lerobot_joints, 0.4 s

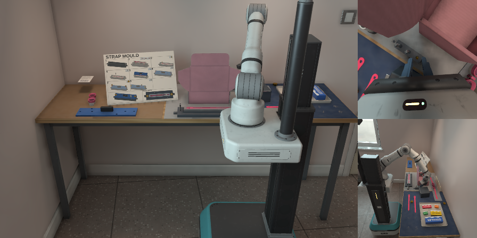R joints 102 48 95 15 53 -152, 3 -516 56, 26 21 -94, 64 -77 0, 24. Torso joints 490. Base. Camera 316 1377 839, 3 -89 -45, -100 -3 -1
{"j1.pos": 101.5, "j2.pos": 47.6, "j3.pos": 95.4, "j4.pos": 15.4, "j5.pos": 53.2, "j6.pos": -152.0, "grip.pos": 21, "t1.pos": 489.6, "forward.pos": 0.0, "left.pos": 0.0, "turn_left.pos": 0.0}

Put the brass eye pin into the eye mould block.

{"j1.pos": 101.0, "j2.pos": 49.0, "j3.pos": 96.2, "j4.pos": 15.5, "j5.pos": 51.1, "j6.pos": -152.0, "grip.pos": 21, "t1.pos": 489.6, "forward.pos": -0.1, "left.pos": 0.0, "turn_left.pos": 0.0}
